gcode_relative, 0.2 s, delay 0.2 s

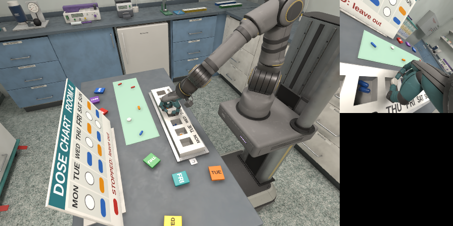R 445 -48 34, 0 0 -100, 76 -65 0, 10, tips 15 23 91, 15 53 92, 6 38 53. Base. Camera 607 486 536, -22 -71 -67, -95 31 -2

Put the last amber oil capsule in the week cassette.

G91 G1 X0.5 Y-0.6 Z5.0 A-0.1 B0.2 C0.3 S19.5
M100 (thumb) -0.1 1.0 -0.3
M100 (middle) 0.0 0.0 2.1
